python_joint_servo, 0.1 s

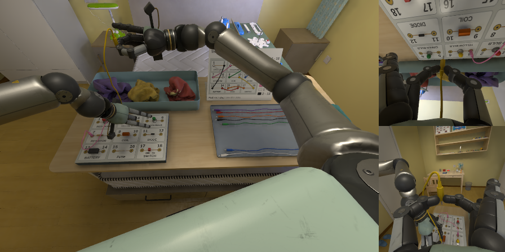R joints 69 37 -55 90 -32 33 160, 626 40 464, 7 100 1, 100 -7 0, 5, tips 0 -13 129, 23 91 139, 0 9 130, -23 82 143. L joints 94 39 -102 109 -58 -18 38, 596 98 171, 42 -23 -88, 47 88 -1, 4, tips 0 12 144, 23 -90 139, 0 -10 146, -23 -90 139. Torso joints 767. Base. Head -19 54. Camera 126 -23 683, 55 -19 -81, -32 -95 0
right.servo_j([1.196, 0.639, -0.968, 1.570, -0.566, 0.578, 2.784])
right.gripper.move(0.005)
right.move_thumb(0.000, -0.013, 0.129)
right.move_index(0.023, 0.091, 0.139)
right.move_middle(0.000, 0.009, 0.130)
right.move_ring(-0.023, 0.082, 0.143)
left.servo_j([1.646, 0.680, -1.779, 1.906, -1.006, -0.317, 0.668])
left.gripper.move(0.004)
left.move_thumb(0.000, 0.012, 0.144)
left.move_index(0.023, -0.090, 0.139)
left.move_middle(0.000, -0.010, 0.146)
left.move_ring(-0.023, -0.090, 0.139)
torso.move(0.767)
base.move(0.000, 0.000, 0.000)
head.move(-0.323, 0.944)

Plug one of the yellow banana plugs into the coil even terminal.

right.servo_j([1.115, 0.709, -0.980, 1.588, -0.538, 0.638, 2.723])
right.gripper.move(0.000)
right.move_thumb(0.000, -0.011, 0.127)
right.move_middle(0.000, 0.003, 0.127)
right.move_ring(-0.023, 0.082, 0.142)
left.servo_j([1.603, 0.774, -1.800, 1.848, -0.868, -0.150, 0.295])
left.gripper.move(0.000)
left.move_thumb(0.000, -0.009, 0.133)
left.move_index(0.023, -0.085, 0.142)
left.move_middle(0.000, 0.023, 0.126)
left.move_ring(-0.023, -0.087, 0.141)
torso.move(0.768)
head.move(-0.321, 0.944)
